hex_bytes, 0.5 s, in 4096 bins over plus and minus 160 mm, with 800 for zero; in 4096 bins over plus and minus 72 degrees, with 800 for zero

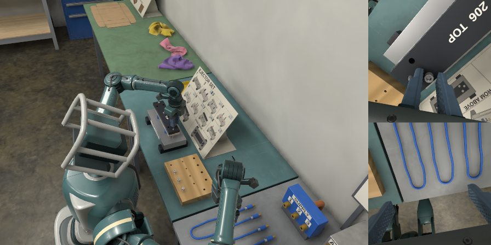R 173 893 532, 0 100 0, 40 0 -92, 110. L 1 992 1056, 0 100 0, 60 0 80, 20. Base. Camera 1140, 3 68 73, 100 -5 0

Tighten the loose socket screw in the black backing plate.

800800800800800800000800800800802801856FEE800800800
